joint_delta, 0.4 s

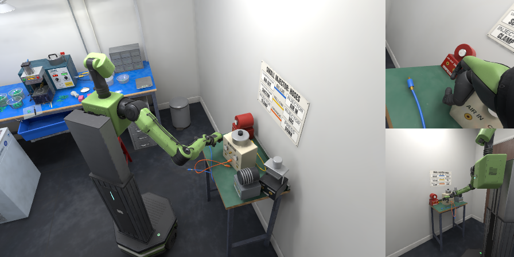R joints -22 53 91 -20 62, 439 -497 888, 33 -10 -94, 89 -31 35, 14, tips 17 26 107, 17 68 108, 6 43 74, -10 40 66. Torso joints 814. Base. Camera -772 -934 2131, 68 35 -65, 40 -91 -7

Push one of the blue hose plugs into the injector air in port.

R491515514491517499t500500500i500499500m500500500r500500500 T476 B500500500
